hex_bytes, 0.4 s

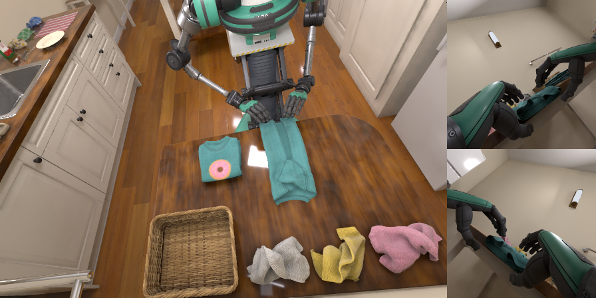R 31 769 645, 51 49 -70, 30 -87 -39, 57, tips 15 11 125, 21 82 125, 4 82 125, -13 83 121, -28 86 110. L 129 771 655, -41 50 -76, 23 87 44, 57, tips 15 -11 124, 21 -83 125, 4 -82 126, -12 -83 122, -28 -85 109. Base. Camera 1556, -17 82 55, 98 20 0

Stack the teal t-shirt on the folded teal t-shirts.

7C58198868008008006788008008008008008008008008008008008008008008007C77EA88280080080067F800800800800800800800800800800800800800800800800800800
